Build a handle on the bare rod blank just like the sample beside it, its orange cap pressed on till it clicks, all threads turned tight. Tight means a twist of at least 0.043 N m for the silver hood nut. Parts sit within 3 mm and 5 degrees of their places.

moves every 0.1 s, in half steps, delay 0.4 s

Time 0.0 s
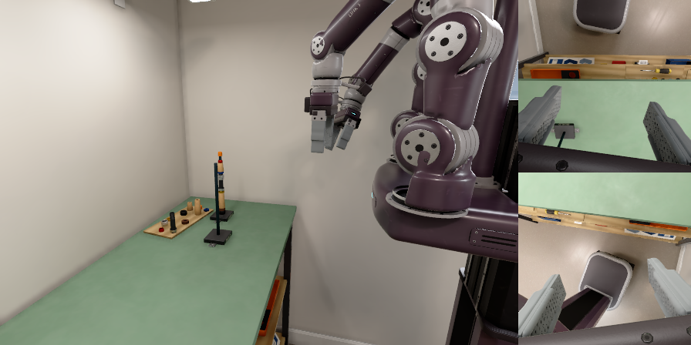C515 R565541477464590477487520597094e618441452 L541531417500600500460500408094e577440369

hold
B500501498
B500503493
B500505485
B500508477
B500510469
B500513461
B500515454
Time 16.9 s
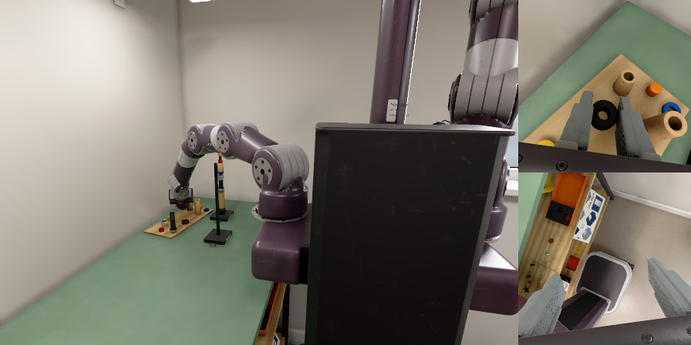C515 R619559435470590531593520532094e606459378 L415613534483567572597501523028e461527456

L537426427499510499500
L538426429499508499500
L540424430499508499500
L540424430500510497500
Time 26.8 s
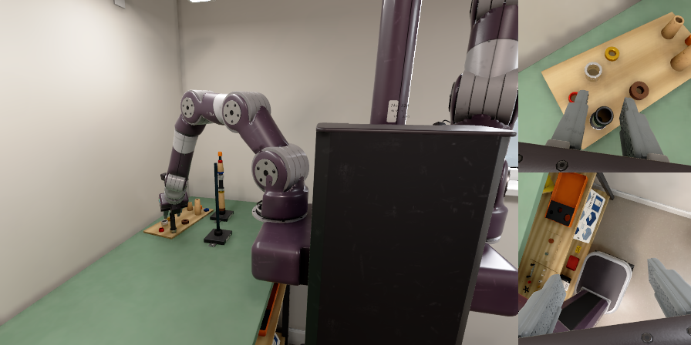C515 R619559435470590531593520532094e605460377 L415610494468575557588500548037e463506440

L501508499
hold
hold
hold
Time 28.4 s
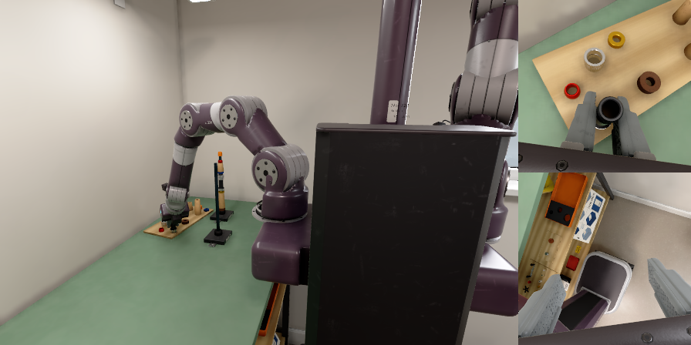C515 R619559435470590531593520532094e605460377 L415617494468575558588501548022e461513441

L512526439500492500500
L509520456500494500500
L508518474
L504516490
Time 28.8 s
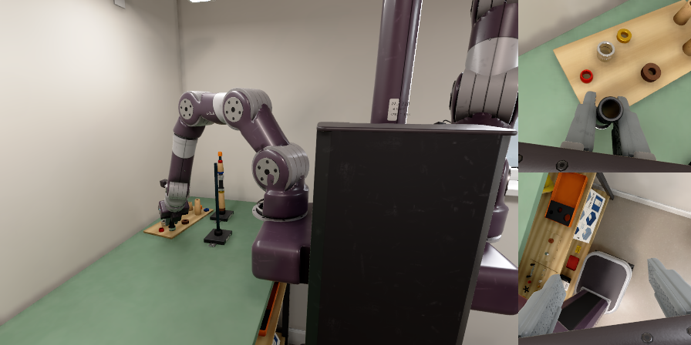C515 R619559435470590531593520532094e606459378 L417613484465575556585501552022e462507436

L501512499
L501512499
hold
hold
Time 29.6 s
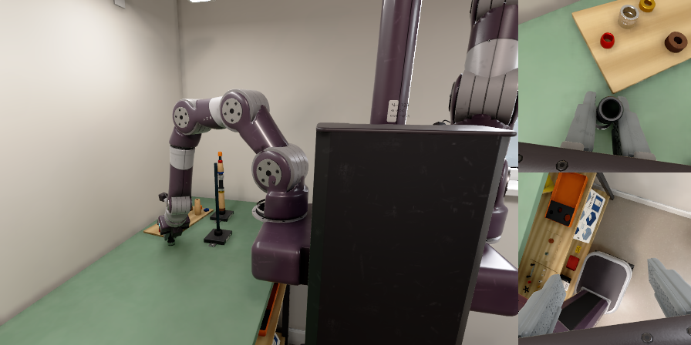C515 R619559435470590531593520532094e605460377 L419621474463575555583500556022e459512432

hold
hold
hold
L501472499500500500509
L503444500
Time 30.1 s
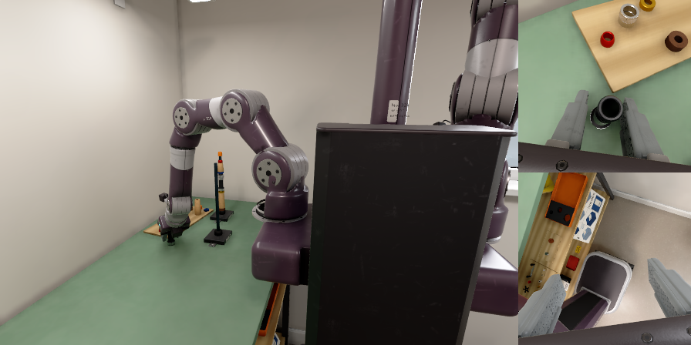C515 R619559435470590531593520532094e605460377 L419621474463575554583500556038e459512432

L501420504
L503412511501502501500
L504420537501506501500
L504438565504512501500
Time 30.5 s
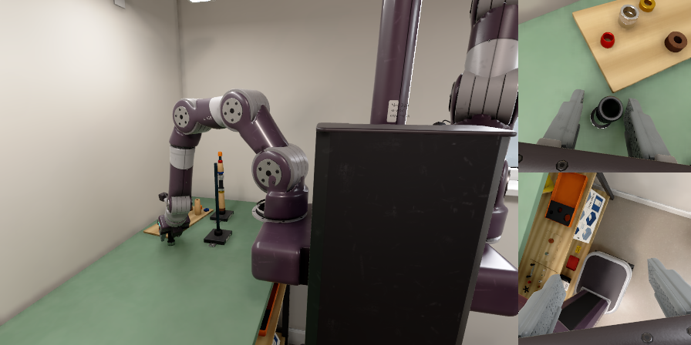C515 R619559435470590531593520532094e605460377 L419619474463575554583500556047e460510432

L506468586506514503500
L509494595506516503500
L509516592506516503500
L509530583506514503500
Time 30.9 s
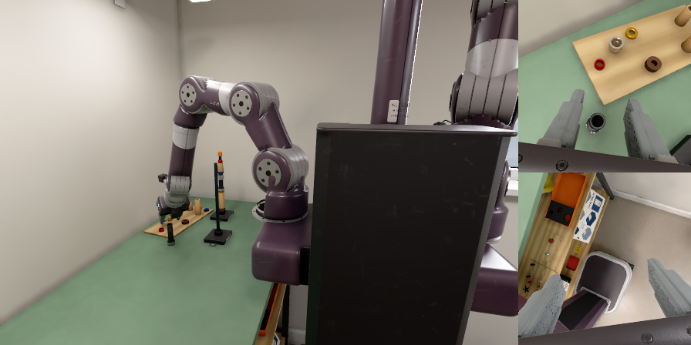C515 R619559435470590531593520532094e605460377 L419603477463574556584501555047e466497430

L509540575506512503500
L508544566506512503500
L505538555506510503500
L506530542506508503500
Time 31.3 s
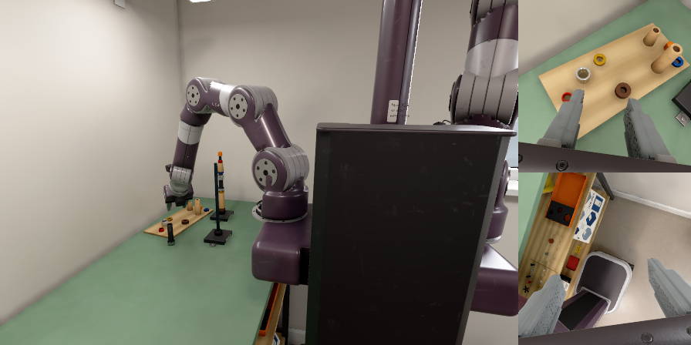C515 R619559435470590531593520532094e605460377 L420601496468572562589500546047e467500438

L503514523
L503502506
L501496499
hold
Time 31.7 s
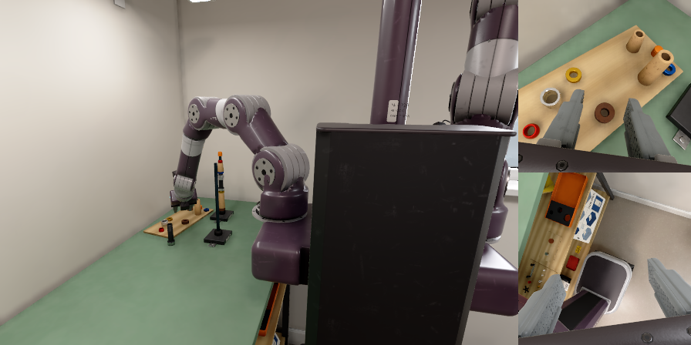C515 R619559435470590531593520532094e605460377 L421610511472569566592500538047e465511447

L501500499
L501516499
L500532497
L500542497
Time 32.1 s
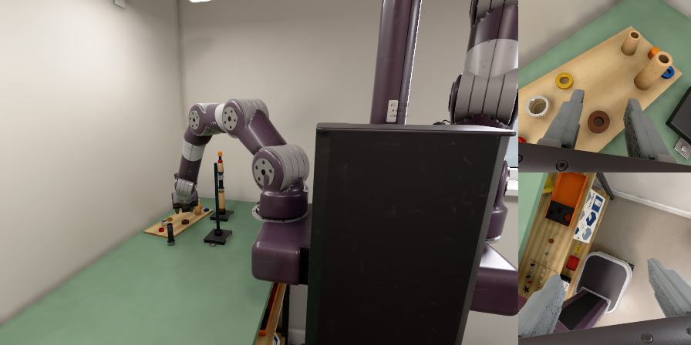C515 R619559435470590531593520532094e605460377 L422612514473568568593500536047e465514448

L501542499
L503534497
L503520497
L503508497
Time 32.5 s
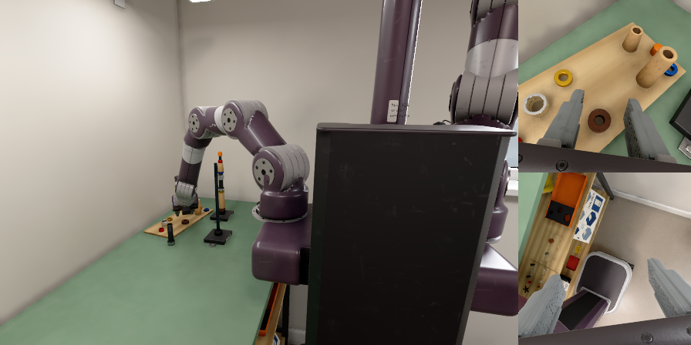C515 R619559435470590531593520532094e605460377 L421616514473568568593500536047e464518449

hold
hold
hold
L501500499499500499472
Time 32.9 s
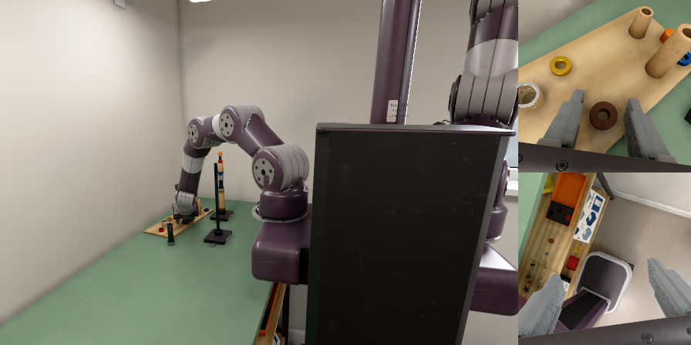C515 R619559435470590531593520532094e605460377 L421623514473568568593500536047e463524450

L501496499
hold
hold
hold
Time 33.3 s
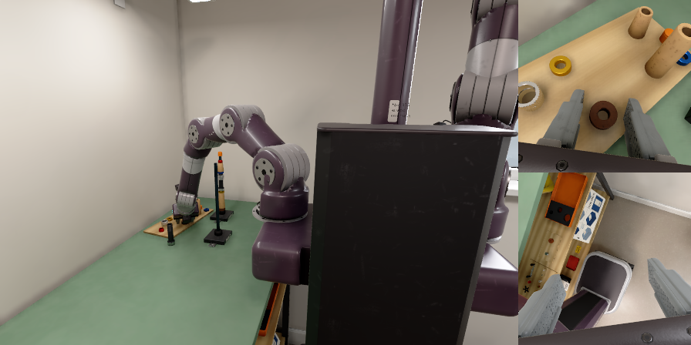C515 R619559435470590531593520532094e605460377 L421623514473568568593501536047e463524450

hold
hold
hold
L503468497
L506436494
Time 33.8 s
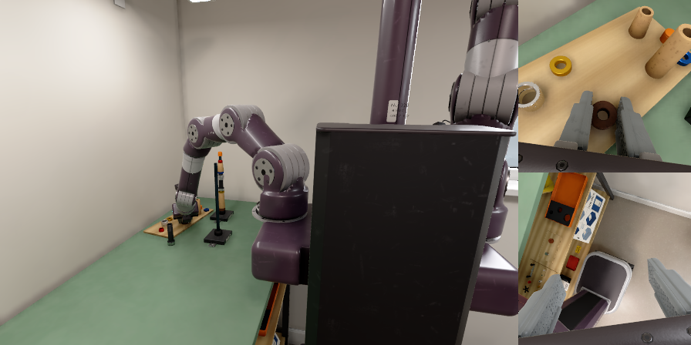C515 R619559435470590531593520532094e605460377 L421623514473568568593500536029e463524450

L519416477500504500500
L533414457500506500500
L543416441500508500500
L547420434500510500500
L548422433499512499500
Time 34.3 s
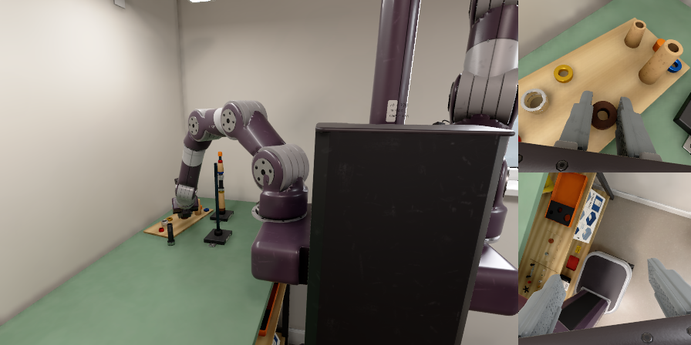C515 R619559435470590531593520532094e605460377 L422615513473568568593500536029e464518449

L548424430499514499500
L548424430499514499500
L548424430500516497500
L550422431500518497500
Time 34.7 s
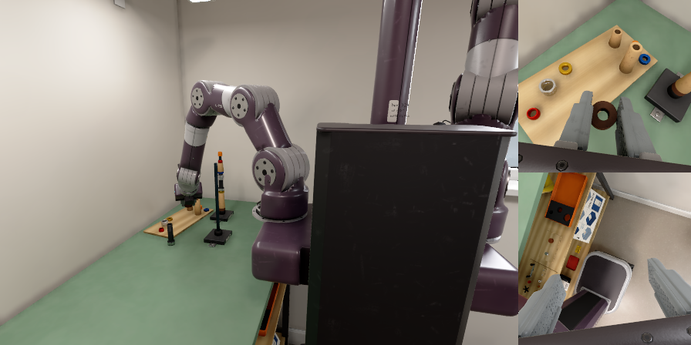C515 R619559435470590531593520532094e605460377 L431597501476568570595501531029e469500440

L550422431499518499500
L553418440499520499500
L556414451499524499500
L559410468499524499500
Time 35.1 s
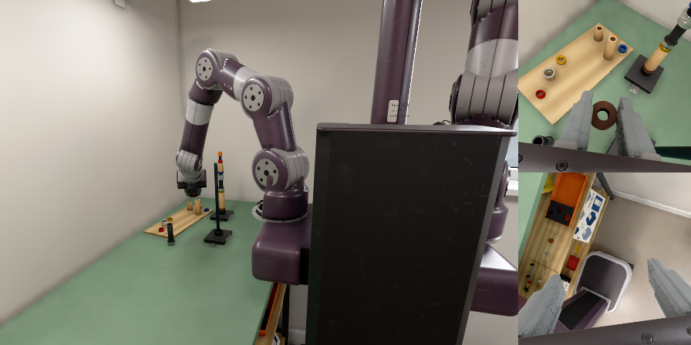C515 R619559435470590531593520532094e605460377 L441581486484568572598501521029e477484427

L560412483499522499500
L552426498500518497500
L540444505500514497500
L521468504
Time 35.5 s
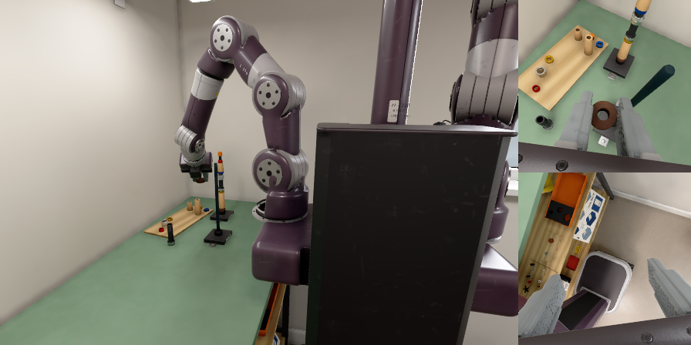C515 R619559435470590531593520532094e605460377 L452564474494568573600501507029e488470414

hold
hold
hold
hold
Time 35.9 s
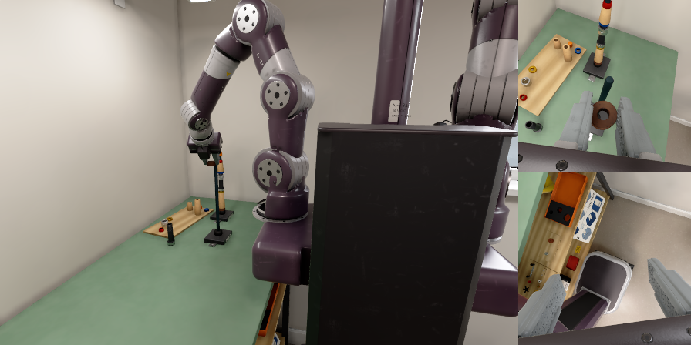C515 R619559435470590531593520532094e605460377 L461550474503569573600501496029e502463407

L503498500
L503498511
L503500531
L504502548
L502502555501500501500
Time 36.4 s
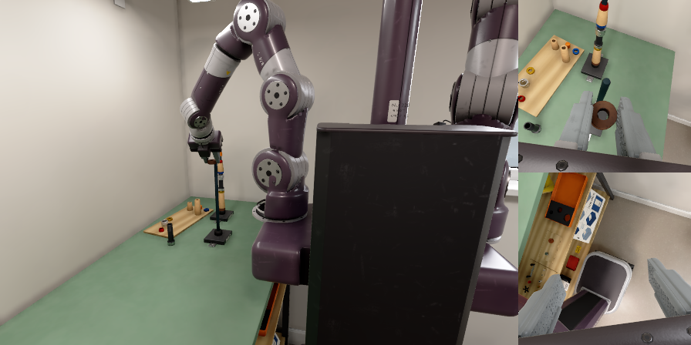C515 R619559435470590531593520532094e605460377 L461550474503569573600500495029e502462407

L504506545
L502510527
L502512510
L501512501
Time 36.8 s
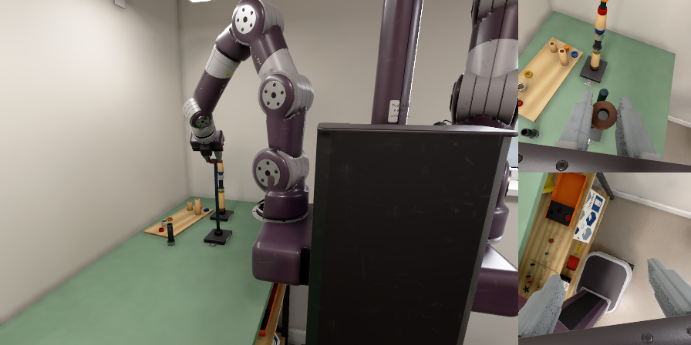C515 R619559435470590531593520532094e605460377 L462550479503569572600500495029e501463409

L501508499
hold
hold
hold
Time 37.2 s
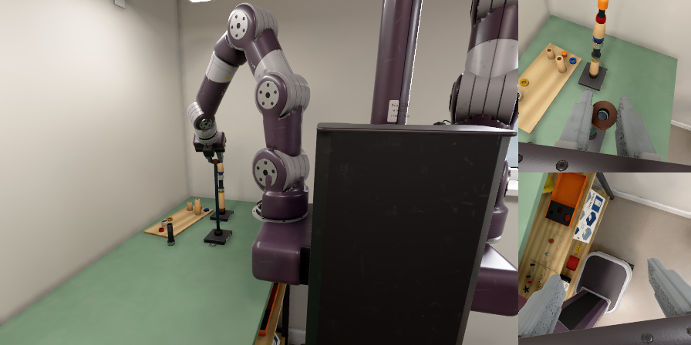C515 R619559435470590531593520532094e605460377 L462552486503568573600501495029e498464413

hold
L501526499
L503556500
L501580501
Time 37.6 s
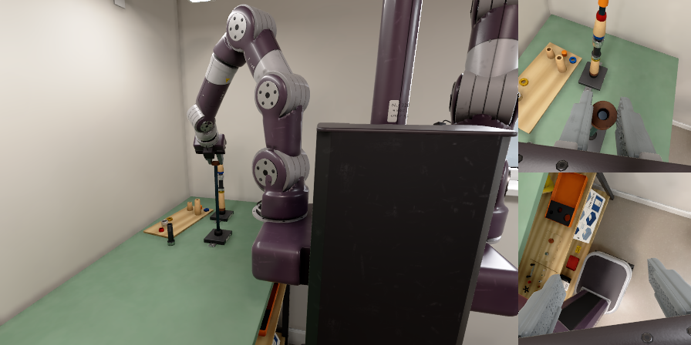C515 R619559435470590531593520532094e605460377 L462554486503568573600501495029e498465413

L501592501e446542545
L501598499
L501598499
L503598497
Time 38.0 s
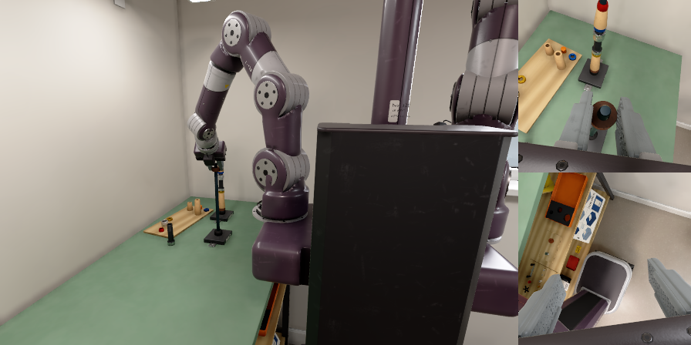C515 R619559435470590531593520532094e605460377 L462561486503568573600501495029e495467416

L503596497
L501596499
L501596499
L503592497
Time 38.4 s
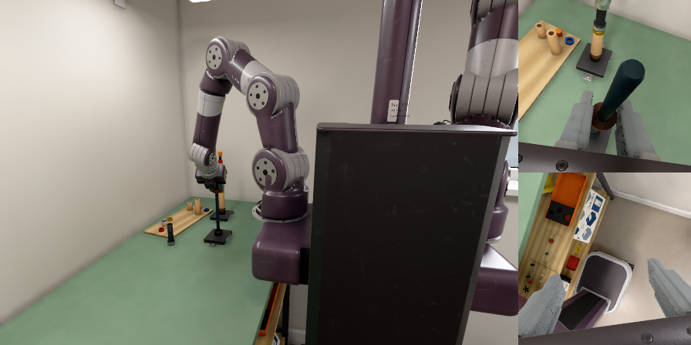C515 R619559435470590531593520532094e605459377 L462582487503568573600500495028e483477425

L503584497
L503564497
L503540500
L501524499
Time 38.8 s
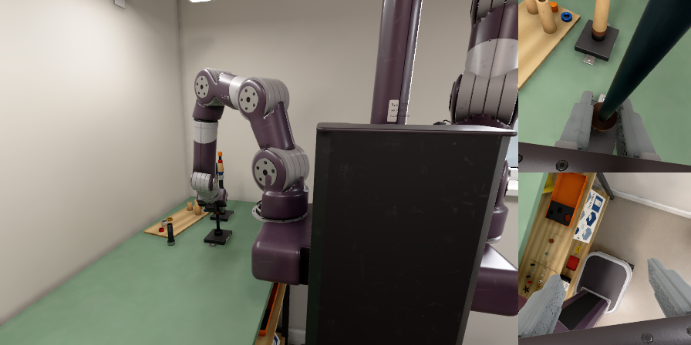C515 R619559435470590531593520532094e605459377 L462602487503568573600500495028e474493433

L503516497
L501514499
L501514499
hold
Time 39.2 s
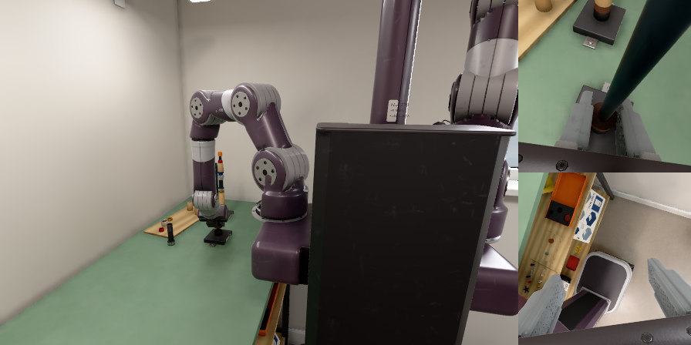C515 R619559435470590531593520532094e605459377 L462614487503568573600501495028e469506437

hold
hold
L501502499499500499520
L501498501
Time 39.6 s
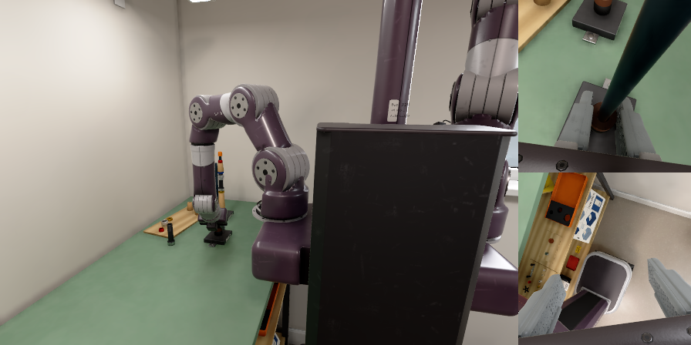C515 R619559435470590531593520532094e605459377 L462617487503568573600501495028e468509438

L501498501
hold
hold
hold
hold
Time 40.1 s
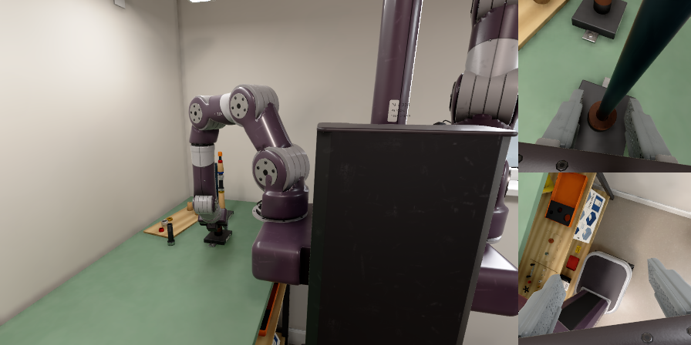C515 R619559435470590531593520532094e605460377 L462617487503568573600500495048e468509438

L500488475500500500497
L496478449
L485472441500502500500
L468472453
L446476495500502500500
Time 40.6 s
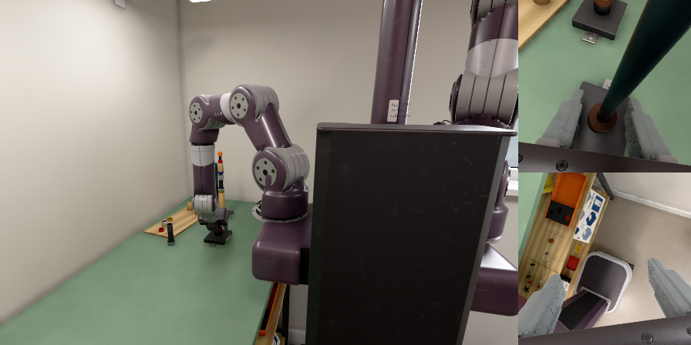C515 R619559435470590531593520532094e605459377 L462617486503568573600500495046e468509438

L432480542500504500500
L435480573500504500500
L447476585500504500500
L459474591
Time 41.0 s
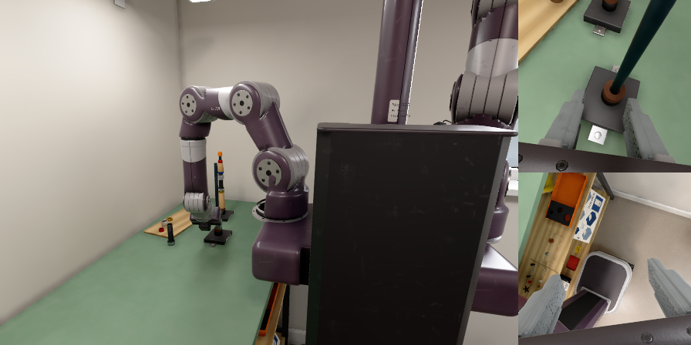C515 R619559434470590531593520532094e605459378 L457611476503568573600500495045e465504430

L467474595501502501500
L472474598501502501500
L475476598
L476480599
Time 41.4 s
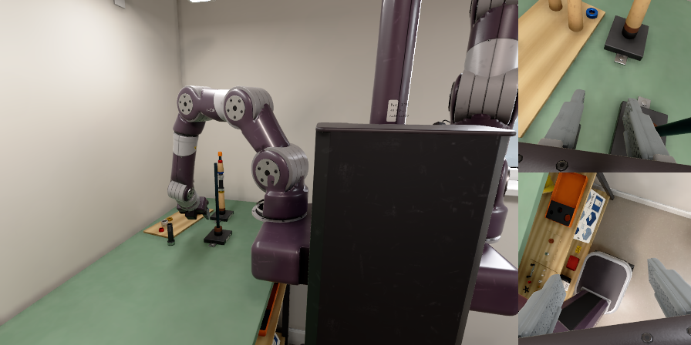C515 R619559435470590531593520532094e605459377 L444607492506568573600500492045e462504434

L475482601501502501500
L475484598
L478484590
L483486575
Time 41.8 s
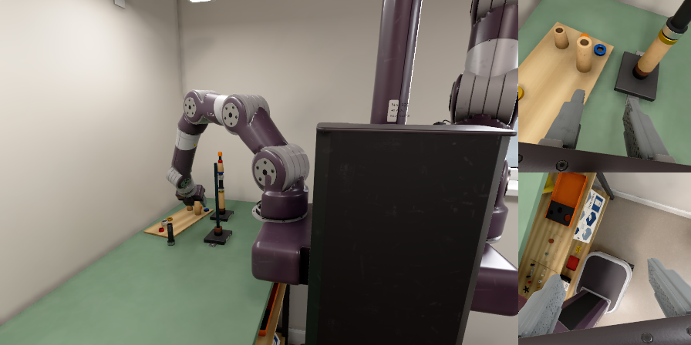C515 R619559435470590531593520532094e605459377 L437603512507568573600500490045e463506443

L488488555
L494492530
hold
hold
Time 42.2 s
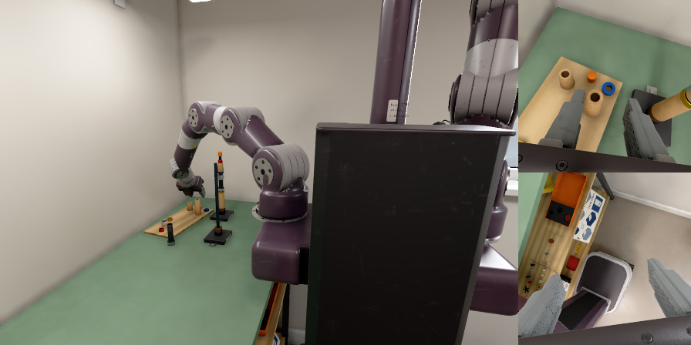C515 R619559435470590531593520532094e605459377 L432600532508568573599500489045e464513453

hold
hold
L500514497
L501528496
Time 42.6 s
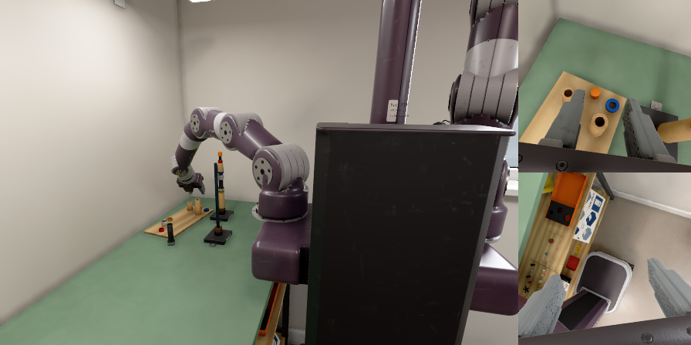C515 R619559435470590531593520532094e605459378 L431599538508568573599500489045e464517456

L501540496
L500546497
L501548499
L503548497
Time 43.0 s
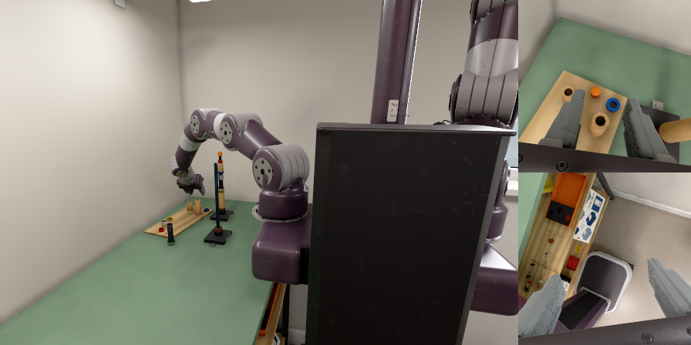C515 R619559435470590531593520532094e605459378 L431601538508568573599500489045e464518456

L503542497
L501534496
L500524497
L501516499
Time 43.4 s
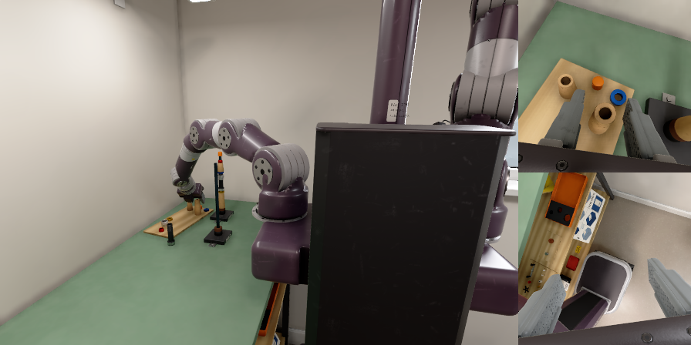C515 R619559435470590531593520532094e605459377 L431612538508568573599500489045e462526457

L501506499
hold
hold
L501498499
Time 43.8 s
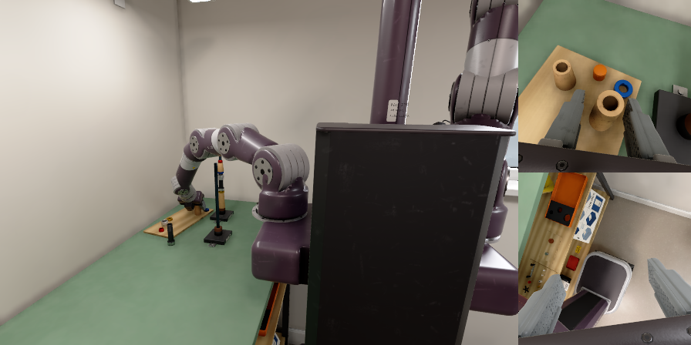C515 R619559435470590531593520532094e605459378 L431619538508568573599500489045e462533458

hold
L501498499500500500472
hold
hold
hold
